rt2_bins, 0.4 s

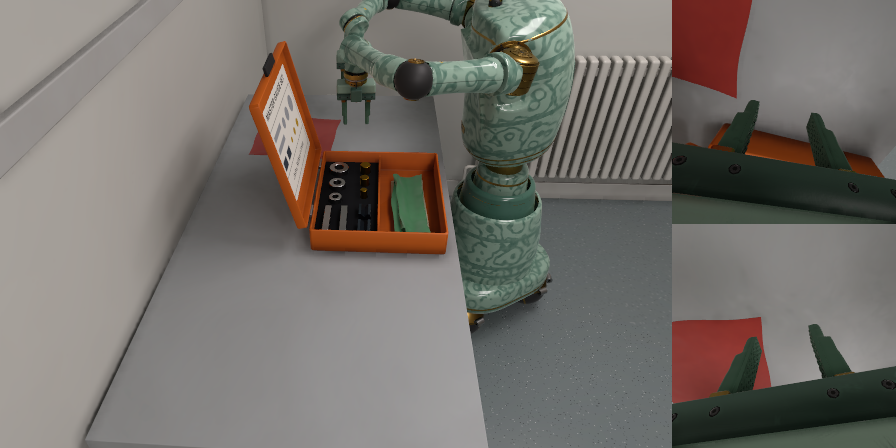R 519 -90 117, 1 0 -100, -100 -2 -1, 53. L 512 131 114, 0 0 -100, -100 -1 0, 54. Base. Camera 517 1569 861, 4 -78 -62, -100 -3 -2

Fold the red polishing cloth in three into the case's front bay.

0 140 129 122 128 128 122 131 144 128 122 128 128 124 130 128 128 128
